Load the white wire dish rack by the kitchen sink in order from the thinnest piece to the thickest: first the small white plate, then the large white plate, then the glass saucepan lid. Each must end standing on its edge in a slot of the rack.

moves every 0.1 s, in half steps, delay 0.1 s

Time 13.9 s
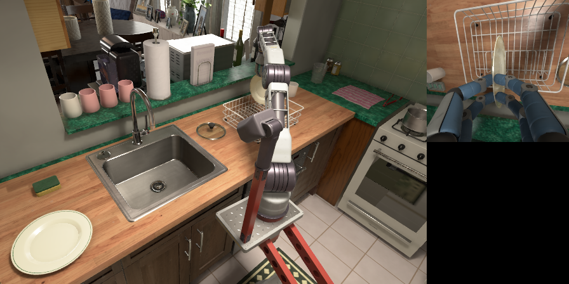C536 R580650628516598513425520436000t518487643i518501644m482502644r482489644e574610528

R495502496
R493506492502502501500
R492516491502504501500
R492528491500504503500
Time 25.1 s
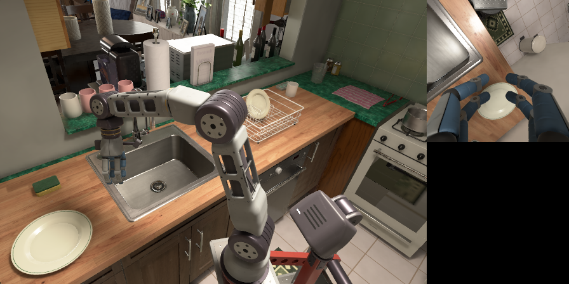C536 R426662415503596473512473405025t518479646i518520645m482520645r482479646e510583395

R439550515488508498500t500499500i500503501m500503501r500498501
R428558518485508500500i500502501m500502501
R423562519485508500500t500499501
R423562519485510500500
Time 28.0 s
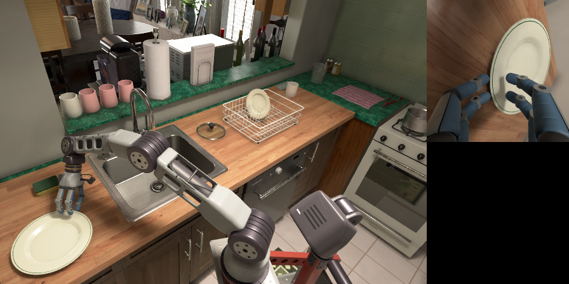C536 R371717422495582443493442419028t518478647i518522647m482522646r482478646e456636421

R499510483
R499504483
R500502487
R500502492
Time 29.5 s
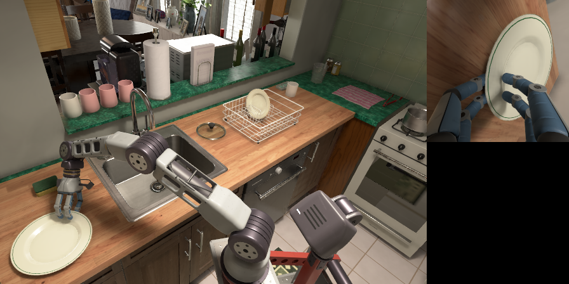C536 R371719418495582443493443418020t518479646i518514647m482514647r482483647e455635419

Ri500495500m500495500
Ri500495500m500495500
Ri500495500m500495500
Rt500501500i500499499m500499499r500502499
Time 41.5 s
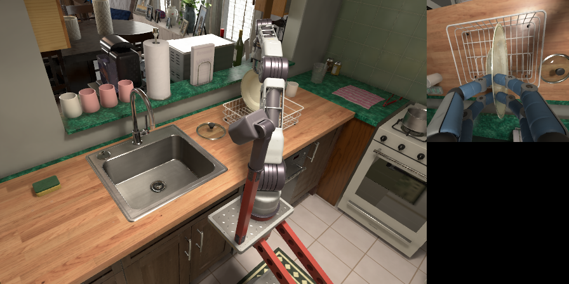C536 R573641614512599510421516440000t518488644i518501644m482503645r482490644e566598515

R493536493
R494538494500500503500
R496538496
R499538499497500503500
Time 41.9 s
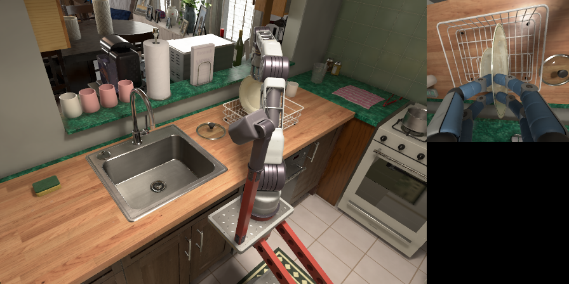C536 R572650613511599510421515440000t518488644i518501644m482503645r482490644e566596512

R501534501497500503500
R506530503497500503500
R506520503497500503500
R504516504497500503500
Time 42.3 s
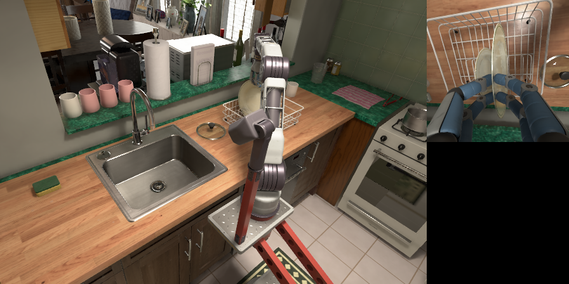C536 R572658613509599508421512440000t518488644i518501644m482503645r482490644e566596513

R503510503497500503500
R504506501
R501508501
R500508500
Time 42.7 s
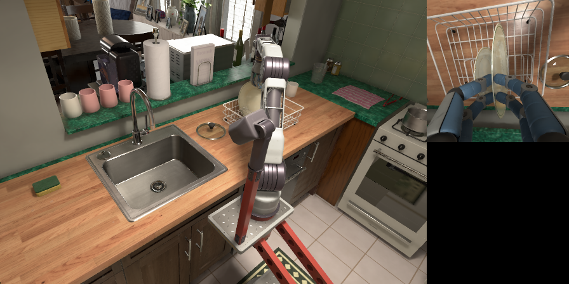C536 R573659614508599507421510440000t518487644i518501644m482503644r482490644e567598515

hold
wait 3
R500498500500500500500
hold
R500498500
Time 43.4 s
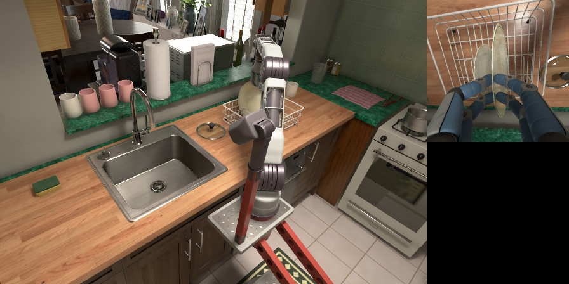C536 R573659614508599507421511440000t518487644i518501644m482503644r482490644e567598515

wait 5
R500500500t500512495i500475483m500471479r500524488
Rt500504499i500492496m500490495r500508498
Rt500499500i500501500m500501500r500500501
Rr500500499
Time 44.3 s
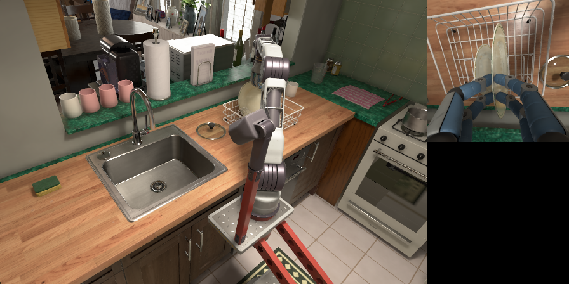C536 R573659614508599507421511440000t518487644i518501644m482503645r482489644e567598515

Rt500499499i500500499r500500499
Ri500500499m500500499r500500499
Rt500497500i500502499m500502499r500497500
Rt500491501i500511500m500511500r500491501
Rt500488502i500517501m500516501r500487502
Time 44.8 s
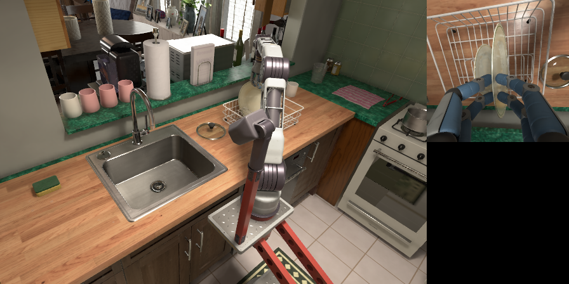C536 R573659614508599507421511440003t518485644i518504644m482506645r482487644e567598515

Rt500491502i500517502m500515502r500491502
Rt500496502r500496502
Rt500500501r500500501
Rt500502500
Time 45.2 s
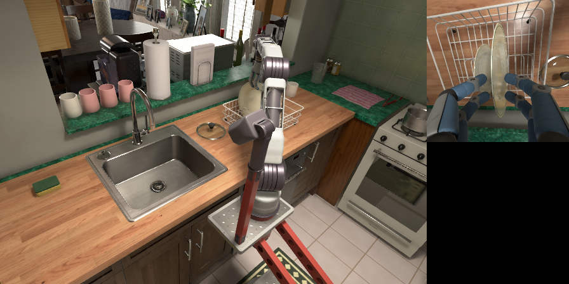C536 R573659614508599507421511440031t518473646i518521646m482521646r482476646e567598515

Rt500503500m500501500
hold
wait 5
R497500500499500501500
hold
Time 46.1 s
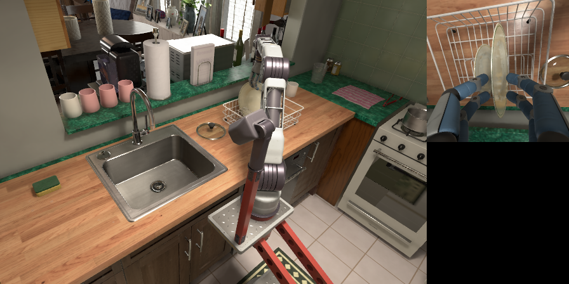C536 R573659614508599507421511440030t518476647i518523646m482523646r482477647e567598515

R500500500
hold
Ri500501501m500501500r500499500
Rt500496500i500505501m500504500r500496500
R501502501t500493500i500508500m500508500r500492500
R503494500t500493500i500507500
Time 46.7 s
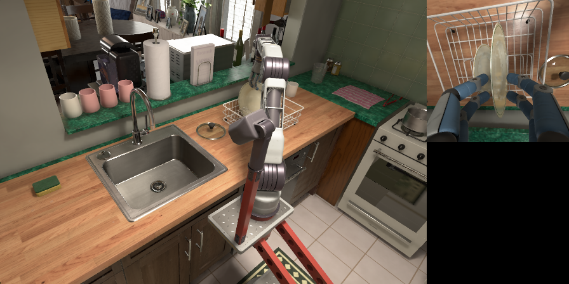C536 R573659614507600506421510440032t518476647i518524647m482524646r482476647e567598515

R503478500
R499464499501500499500
R493458496503498500500
R484464488503496503500
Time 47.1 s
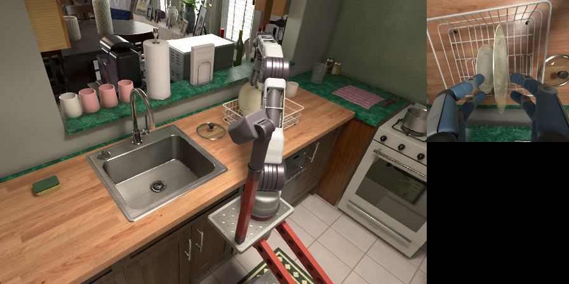C536 R573655614508599507421510440045t518469647i518530647m482531646r482469647e567598515

R471484478503494506500
R454510467506492508500
R441534458509490511500
R434548454510488512500
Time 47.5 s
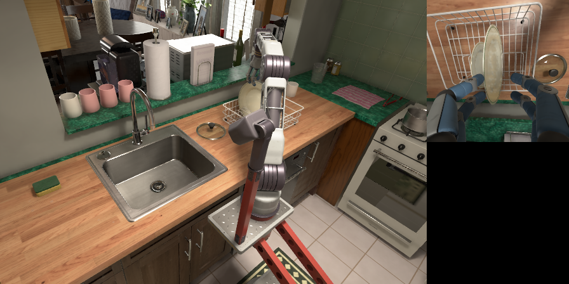C536 R566652609504599510423509437046t518469647i518531647m482531646r482469647e566593508

R432554452509488514500
R431556451509488514500
R431556451509488514500
R431556451509486517500
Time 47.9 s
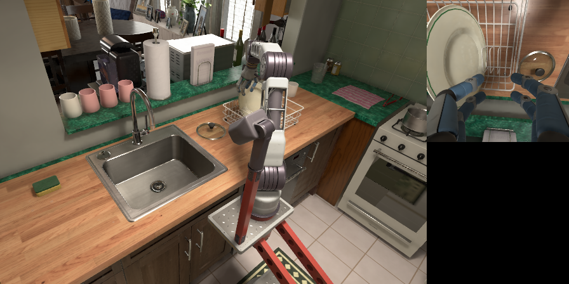C536 R552663599493598517428507431046t518469647i518531647m482531646r482469647e563586495

R431556451507486515500
R431556451507488515500
R431556451507488515500
R434556454507488515500
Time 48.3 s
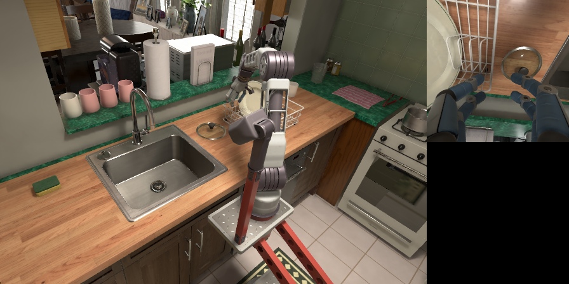C536 R536675588480596522434504425046t518469647i518531647m482531646r482469647e561583487

R434556456506488514500
R441556466505490513500
R451556476503492511500
R464550491502494507500
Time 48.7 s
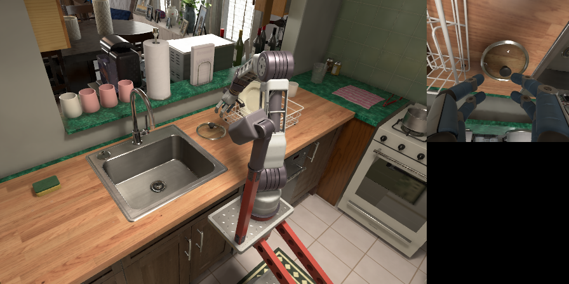C536 R522688579469592524441501419046t518469647i518531647m482531646r482469647e559582484

R475542501
R485532505
R493520504
R497510503
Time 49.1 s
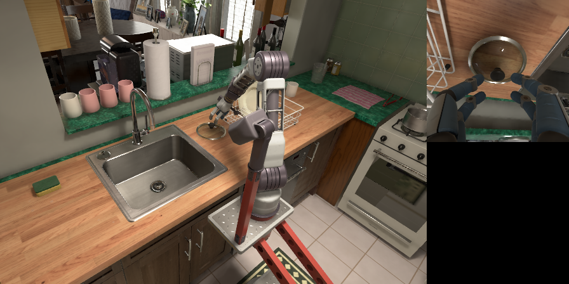C536 R516697578466591524443500418046t518469647i518531647m482531646r482469647e556584490

R499504501
hold
hold
R497506503
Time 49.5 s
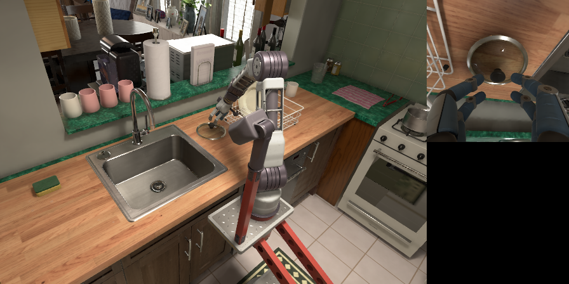C536 R515698579466591524443500418046t518469647i518531647m482531646r482469647e556584491

R492514506
R488526510
R482534513501500501500
R482538513
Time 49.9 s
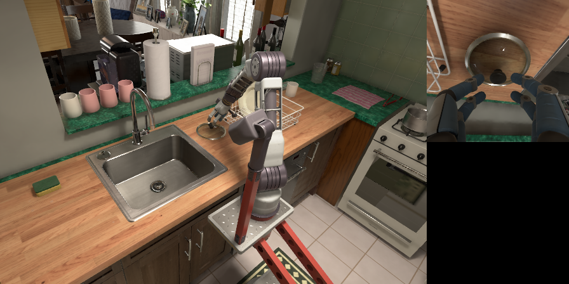C536 R513702581466591524443500418046t518469647i518531647m482531646r482469647e555586493

R483536512
R489530509
R492524506
R493514504
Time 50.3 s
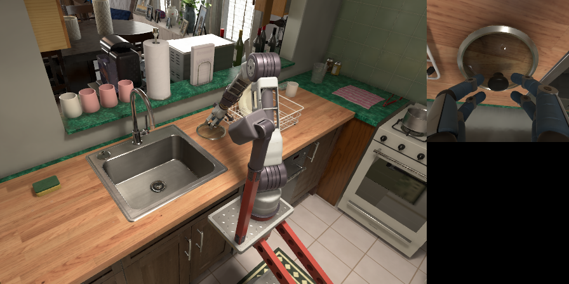C536 R510710583465591525443500418046t518469647i518531647m482531646r482469647e552589500

R494508503
R499504501
hold
hold
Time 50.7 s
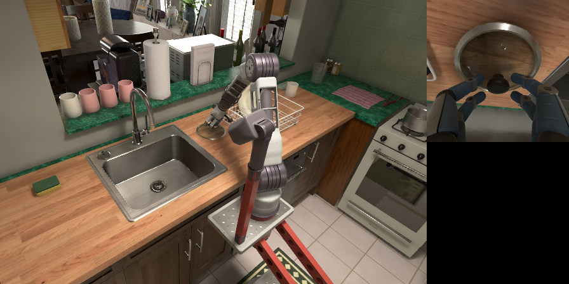C536 R509711583465590525443500418046t518469647i518531647m482531646r482469647e551590502

Rt500502500i500498500m500498500r500502500
Rt500505500i500495500m500495500r500506500
hold
Rt500505500i500495500m500495500r500506500
Rt500505500i500495500m500495500r500506500
Rt500505500i500495500m500495500r500506500
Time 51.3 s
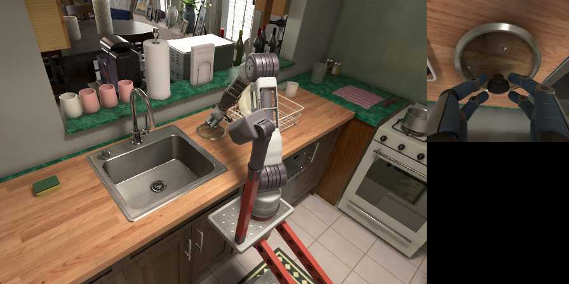C536 R509711583465590525443500418035t518475647i518525647m482526646r482475647e551590502

Rt500505500i500495500m500495500r500506500
Rt500505500i500495500m500495500r500506500
Rt500501500i500499500m500495500r500506500
Rm500495500r500506500
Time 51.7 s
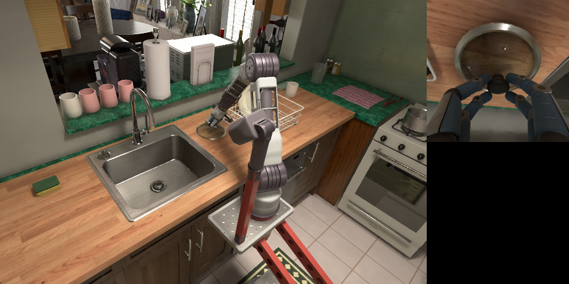C536 R509711583465590525443500418026t518479647i518522647m482520646r482482647e551590502

Rm500495500r500506499
Rm500495500r500506499
Rm500495500r500501500
Rm500495500
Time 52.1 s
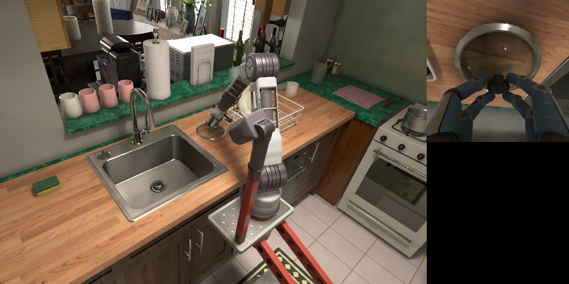C536 R509711583465590525443500418027t518479647i518522647m482515647r482487647e551590502

Rm500494500
Rm500494500
Rm500493499
Rm500492499
Ri500498499m500496498r500503499
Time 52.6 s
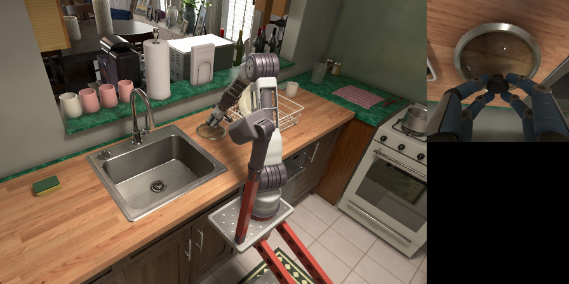C536 R509711583465590525443500418028t518478647i518522647m482512648r482486647e551590502

Rt500513496i500482494m500481491r500518492
Rt500524489i500467484m500467479r500533481
Rt500528487i500464481m500464476r500534479
Rt500522490i500470485m500476485r500522488
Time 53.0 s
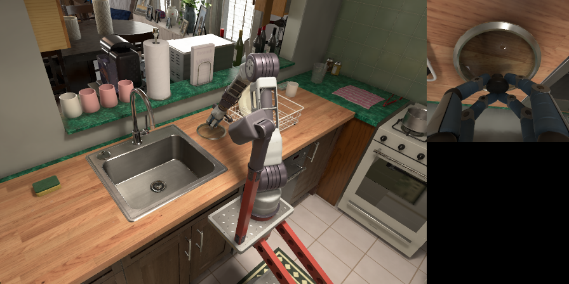C536 R509712583465590525443500418022t519481646i518519646m482505645r482494644e551590502

Rt499520491i500471486m500475485r500523487
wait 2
Rt499511496i500485494m500487493r500512494
Rt501500500i500499500m500499500r500501500
Rt500499500i500501500m500501500r500499500
hold
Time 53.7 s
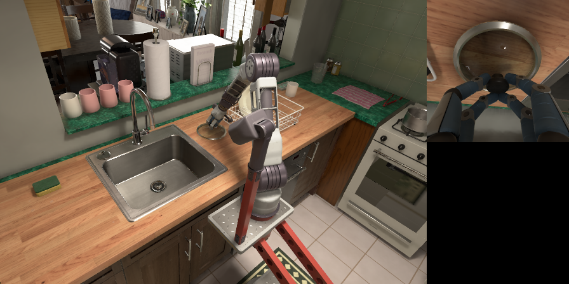C536 R509711583465590525443500418024t520480646i518520646m482506645r482493644e551590502

Rt499500500r500499500
Rt500499500i500500499m500501500r500499500
Rt500495499i500504499m500506500r500494500
Rt499490500i500509500m500516501r500483502
Rt499486500i500514500m500527501r500474502
Rt499491501i500511501m500523501r500481502
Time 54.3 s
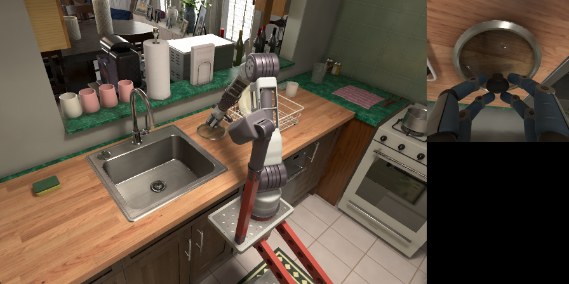C536 R509711583465590525443500418038t519472646i518527646m482515646r482483645e551590502

Rt499497500i500504500m500512500r500490501
Rt500502500i500499500m500503500
Rt500503500i500497500
Rt500503500
hold
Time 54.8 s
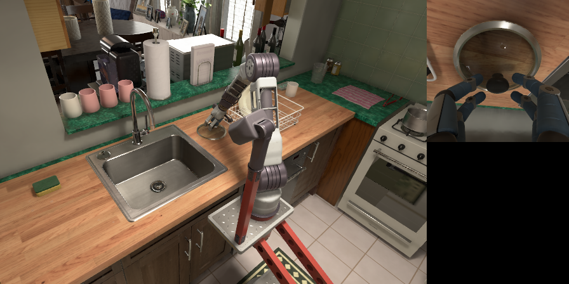C536 R509711583465590525443500418048t519468647i518532646m482531646r482469647e551590502

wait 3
R501496499
R503490497
R507484496
R508478494
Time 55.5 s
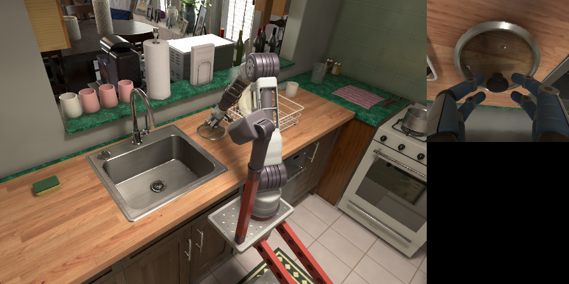C536 R509711583465590525443500418046t518469647i518531646m482531646r482469647e551590501

R510472493
R511470491497500500500
R514470491
R514468491
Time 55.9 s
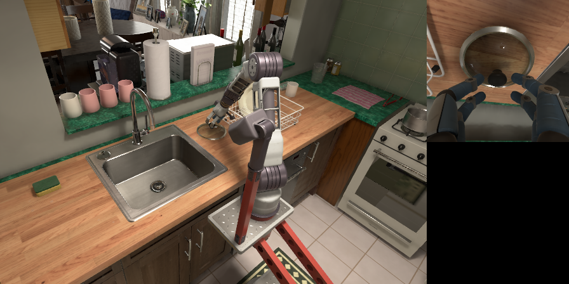C536 R511705581465591524443500418046t518469647i518531646m482531646r482469647e553587497

R513470493
R510474493
R507482496
R504488496
